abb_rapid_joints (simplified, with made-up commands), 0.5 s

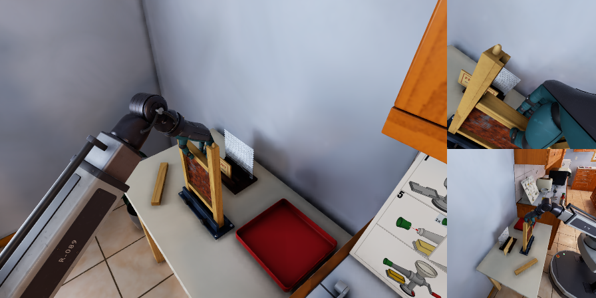R joints -5 116 50 -14 -82 21, 633 21 275, -1 0 -100, 95 -32 -1, 21, tips 15 30 122, 21 65 123, 4 67 123, -13 69 119, -28 63 108. Torso joints 444. Base. Camera 229 -440 798, 57 50 -64, 64 -77 -4
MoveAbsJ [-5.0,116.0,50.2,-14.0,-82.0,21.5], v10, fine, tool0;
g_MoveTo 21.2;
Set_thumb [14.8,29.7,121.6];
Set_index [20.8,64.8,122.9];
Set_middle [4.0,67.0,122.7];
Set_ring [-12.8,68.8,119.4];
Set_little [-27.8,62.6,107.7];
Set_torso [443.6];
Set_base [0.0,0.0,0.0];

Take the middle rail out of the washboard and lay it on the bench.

MoveAbsJ [-5.0,123.7,93.5,-14.0,-89.5,19.7], v400, fine, tool0;
g_MoveTo 6.6;
Set_thumb [17.9,51.4,113.2];
Set_index [20.8,48.9,119.0];
Set_middle [4.1,59.5,119.9];
Set_ring [-12.6,66.3,118.6];
Set_little [-27.9,62.6,107.7];
Set_base [0.0,-0.1,0.0];
